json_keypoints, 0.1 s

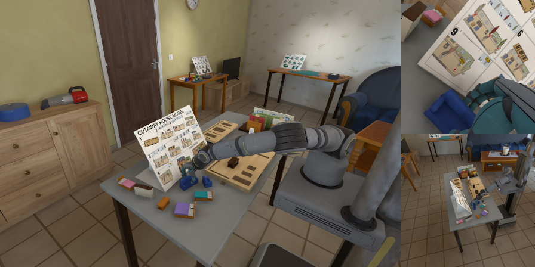R 548 211 21, 0 -1 -100, 98 -20 0, 39, tips 13 15 104, 20 67 105, 5 67 105. Base. Camera 89 784 637, 51 -73 -46, -81 -58 2
{"arm": {"points": [547.9, 211.8, 140.8, 518.7, 217.2, 20.8, 576.9, 205.1, 20.8], "thumb": [12.9, 15.0, 103.9], "index": [20.1, 67.3, 105.1], "middle": [5.4, 66.8, 104.7]}, "base": [0.0, 0.0, 0.000]}

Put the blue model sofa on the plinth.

{"arm": {"points": [546.9, 212.2, 122.6, 515.7, 218.1, 2.6, 578.1, 205.2, 2.7], "thumb": [12.6, 11.7, 104.2], "middle": [5.5, 67.7, 105.2]}, "base": [0.0, 0.1, 0.000]}
